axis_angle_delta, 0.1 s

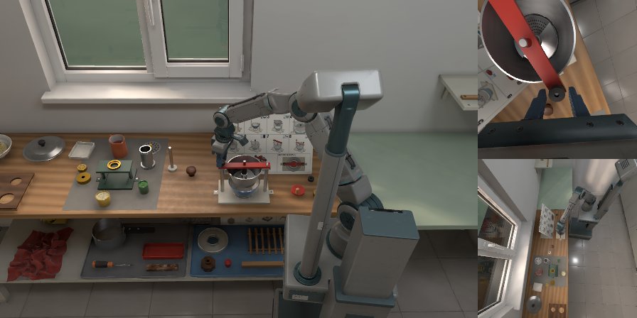R 381 488 186, 1 8 -100, -96 27 1, 38. Base. Camera -811 312 1272, 74 7 -67, 10 -99 1

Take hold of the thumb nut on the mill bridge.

position: 0.0 -0.1 -0.1; rotation: -0.02 0.00 1.00 30.1
base: 0.0 0.0 0.0
